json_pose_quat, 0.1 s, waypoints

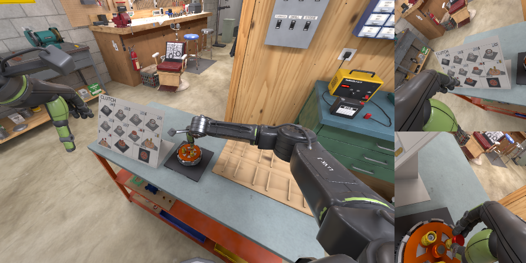R 609 -103 112, 1 0 -100, 100 -2 1, 13, tips 15 36 124, 23 61 125, 6 66 125, -10 40 61, -21 39 56. L 424 194 426, 0 -1 -100, -100 0 0, 96, tips 15 12 123, 21 -106 124, 4 -106 125, -13 -107 122, -28 -104 102. Base. Camera 106 -18 657, 72 -17 -67, -22 -97 0
{"right": {"position": [0.609, -0.103, 0.112], "rotation": [0.001, 0.713, 0.701, 0.004], "gripper": 0.013, "thumb": [0.015, 0.036, 0.124], "index": [0.023, 0.061, 0.125], "middle": [0.006, 0.066, 0.125], "ring": [-0.010, 0.040, 0.061], "little": [-0.021, 0.039, 0.056]}, "left": {"position": [0.424, 0.194, 0.426], "rotation": [0.003, 0.707, -0.707, 0.000], "gripper": 0.096, "thumb": [0.015, 0.012, 0.123], "index": [0.021, -0.106, 0.124], "middle": [0.004, -0.106, 0.125], "ring": [-0.013, -0.107, 0.122], "little": [-0.028, -0.104, 0.102]}, "base": [0.000, 0.000, 0.000]}

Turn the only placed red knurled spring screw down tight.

{"right": {"position": [0.609, -0.102, 0.113], "rotation": [0.001, 0.786, 0.619, 0.003], "gripper": 0.000, "thumb": [0.018, 0.059, 0.114], "index": [0.022, 0.050, 0.121], "middle": [0.006, 0.054, 0.120], "ring": [-0.010, 0.040, 0.058], "little": [-0.020, 0.039, 0.054]}, "left": {"rotation": [0.000, 0.707, -0.707, -0.001]}, "base": [0.000, 0.000, -0.001]}
